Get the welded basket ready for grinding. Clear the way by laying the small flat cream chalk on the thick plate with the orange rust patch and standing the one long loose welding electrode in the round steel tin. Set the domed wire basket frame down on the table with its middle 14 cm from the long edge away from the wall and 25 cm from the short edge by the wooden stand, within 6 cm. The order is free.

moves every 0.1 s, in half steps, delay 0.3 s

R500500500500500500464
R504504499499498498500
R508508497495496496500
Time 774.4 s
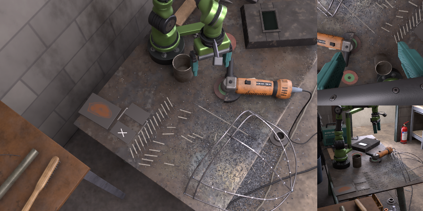C567 R519727378500599486404496471094e488682456

R517516496493490493500
R525526495489486491500
R533536492484482487500
R539540490481478484500
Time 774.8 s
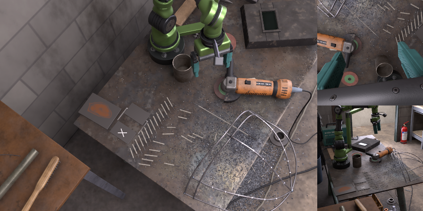C567 R520728377502599484405497469090e489682457

R542542488480476482500
R542544488479476483500
R544544489479476483500
R545542491480476482500
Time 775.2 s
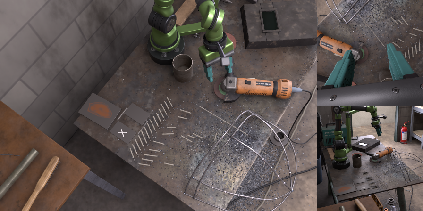C567 R528736375516595474411502455058e492683463

R549542493480476482500
R557542497480478482500
R566544503479480480500
R577544510480484478500
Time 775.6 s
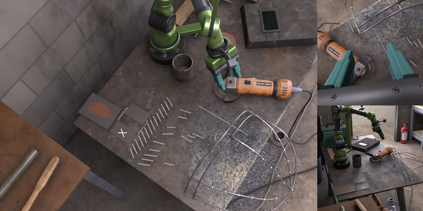C567 R538746373534587464421505439058e491683465

R588544515480486478500
R593544518481488476500
R584544522484494480500
R568544528488502486500
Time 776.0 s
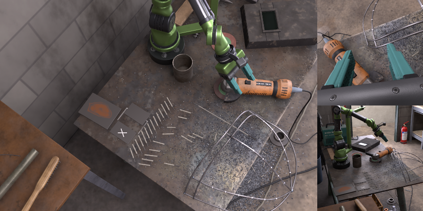C567 R551754374549577459430506429058e487682461

R549540536492512491500
R530542543497522495500
R512544545500530500500
R500544549502534503500
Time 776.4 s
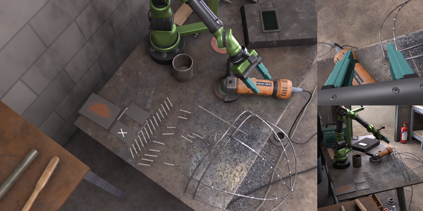C567 R570765380561563451433507426058e482682444

R494544551503536505500
R494544551505536507500
R494544551505536507500
R494544551503536505500
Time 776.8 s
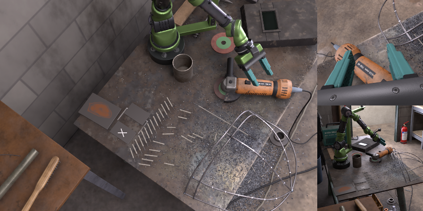C567 R572775391548563439418506443058e488684436

R494544551502534506500
R493544553502534506500
R494546548503534505500
R496550537503530505500
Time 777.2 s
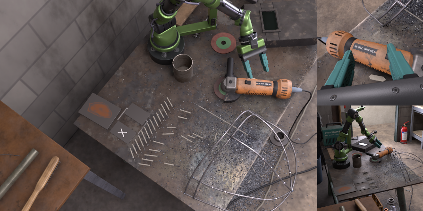C567 R570785402527567431406504467058e501689429

R496550522502522503500
R497548509501514502500
R500540500501508502500
R501530494e519514504
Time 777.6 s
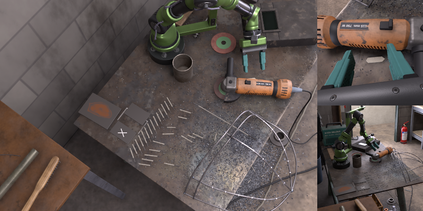C567 R569795411507569428400501490058e517697428

R500518493e508504509
hold
hold
R502500499
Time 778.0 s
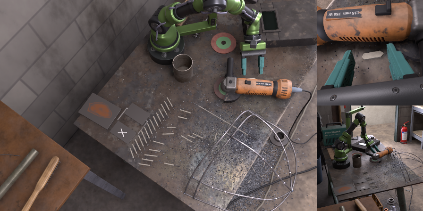C567 R569803411503569428400500496058e525703428

R501506497
R500512493e505504504
R499520488e508504509
R498524487e512506511
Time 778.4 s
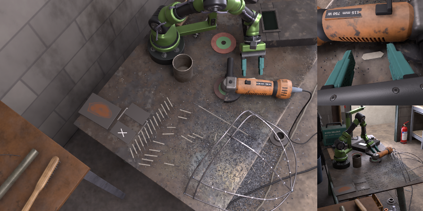C567 R569804411503569428400500495058e525703429

R498522487e511506509
R500518490e510506508
R501512494e507504507
R501508497e503502505
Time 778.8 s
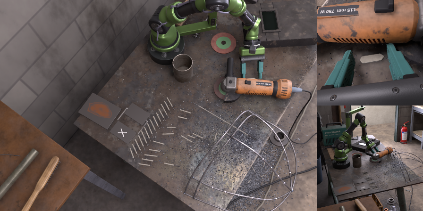C567 R569808408503569428400500495058e527704430

hold
hold
hold
R498500501500500500460
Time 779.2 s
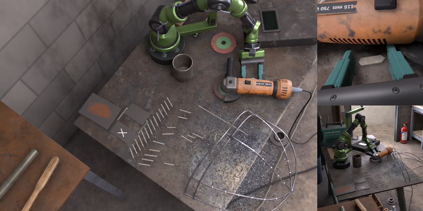C567 R569811407503569428400500495058e529705432

R498500501500500500460
R500500500500500500460
hold
R500500500500500500490
R500500500500500500490
R501498502500500500490
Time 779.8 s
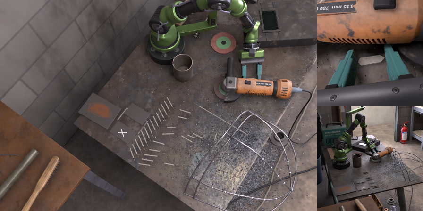C567 R569811407503569428400500495048e529705432

R499494503
R500486507
R499476513
R500468514
R500462514
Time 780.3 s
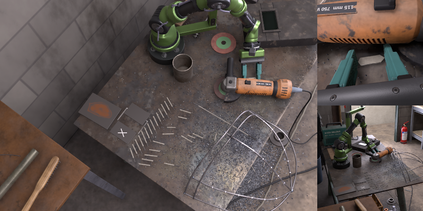C567 R569810408503569428400500495048e529705432

R499464513
R498472508
R499484506
hold
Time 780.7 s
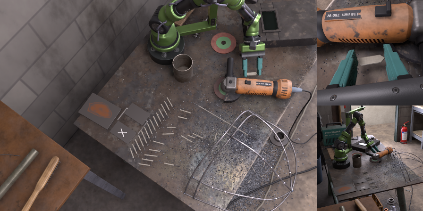C567 R569803411504569428400500495048e525700435

hold
hold
R493490493
R484478487
R472462478498502501500
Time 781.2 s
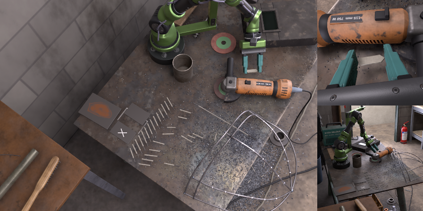C567 R568800412503569428400500495048e522698436

R461446469496502501500
R451432461496502501500
R445422455497504502500
R441418453495504503500
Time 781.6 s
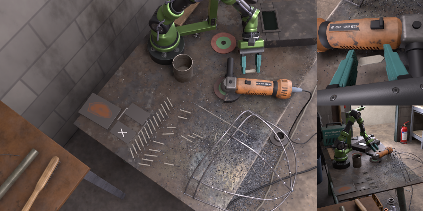C567 R565795409503569428400500496048e517694437

R440418452494502502500
R440418452494502502500
R441418453497504502500
R441420453497504502500
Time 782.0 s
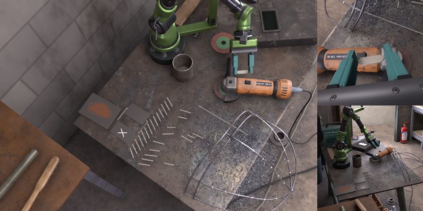C567 R555781401501567426400499497048e498685443

R440424452494502502500
R433440452494502502500
R425458452497502502500
R417482450
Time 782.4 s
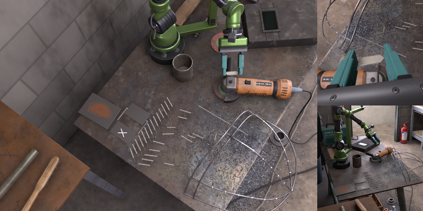C567 R540761389499565424400498499048e480681457

R411500449
R407510450
R405516451501502502500
R403518451
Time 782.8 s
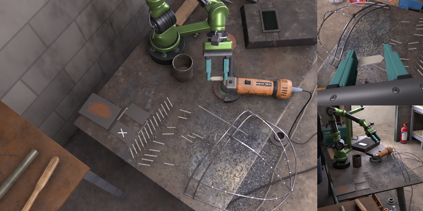C567 R524751378498563422400497501048e470683467

R403518451
R403518451499500503500
R405518451
R405520454501502502500
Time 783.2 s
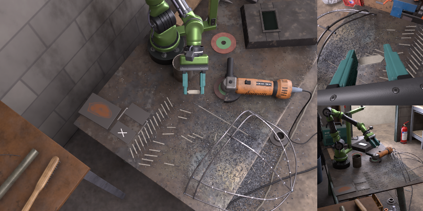C567 R503754367497563423400497501048e467684471

R406522463
R416524478500500500500
R427526492502498499500
R427530504503498501500e522496475
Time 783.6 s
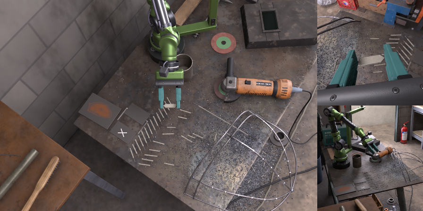C567 R485758358496563423400495501048e469683467

R419540517503498501500
R413548529502496499500
R411550533502496499500
R412550534503496498500
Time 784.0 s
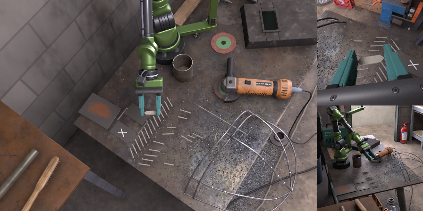C567 R465765354497565424400496500048e473682461

R412552534503496498500
R410552535503496498500
R410552535502496499500
R412552534502494499500
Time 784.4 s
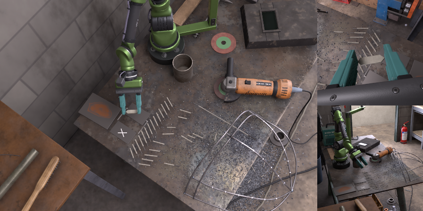C567 R445776361500566425400497497048e474682450

R412552534503494498500
R415552532503496498500
R424552528502498499500
R439552525502498499500
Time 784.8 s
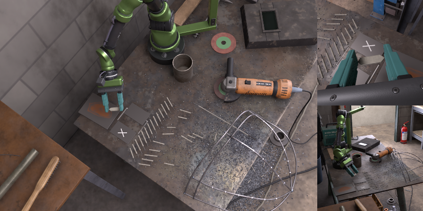C567 R425787369504567426400498493048e467687429

R458552517503498501500
R475548510
R490540502
R497528499
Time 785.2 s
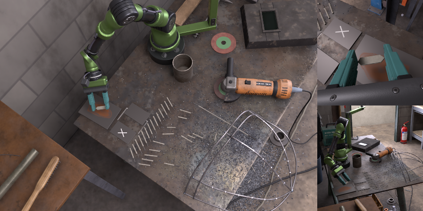C567 R409799376507569428401500490048e451697415

R500516500
hold
R500502500
hold
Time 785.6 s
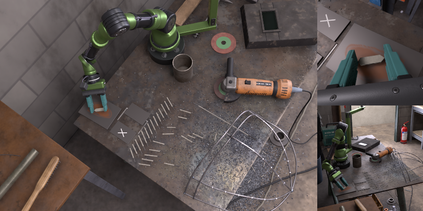C567 R405808377507569428401500490048e445704411

hold
R500500500500500500514
hold
hold
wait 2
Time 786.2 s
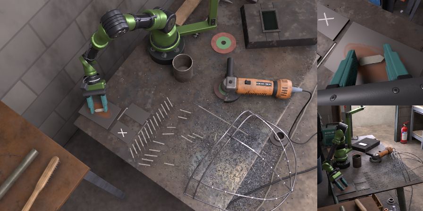C567 R405809377507569428401500490048e444705410

hold
hold
R501492502
R504484502500498500464
R518476497500496500500
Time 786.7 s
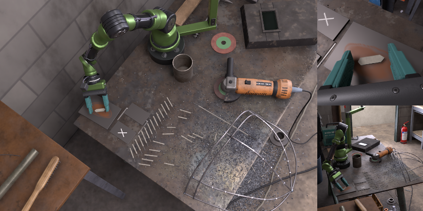C567 R405809377507569428401500490062e444705410

R536472492500494500500
R561476482500490500500
R579482474500484500500
R595488466500482500500
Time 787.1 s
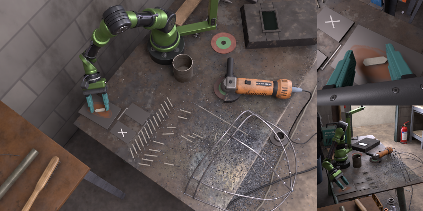C567 R408805376509569429401500488048e447702412

R605492462500480500500
R609496464500480500500
R610496465500480500500
R612496469500478500500
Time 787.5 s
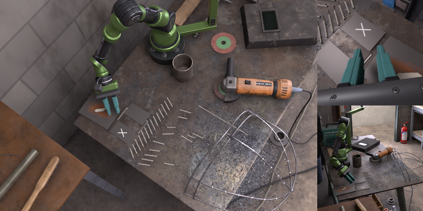C567 R426801370517570430403499476026e456696415

R613498473500478500500
R613500480500478500500
R613498485499476498500
R615498486499476498500
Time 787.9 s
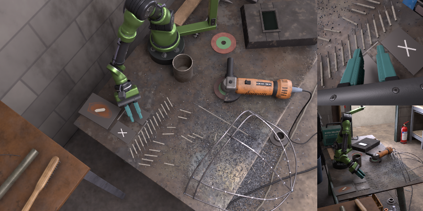C567 R451800363527570434408499461026e467692417

R614500489499476498500
R615502494499476498500
R615502501499476498500
R615502508499476498500
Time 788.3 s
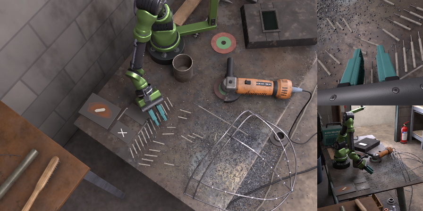C567 R476800360539569439416499446026e475690419

R614504513499478498500
R612506517499478498500
R611506520498478497500
R603506519498480497500
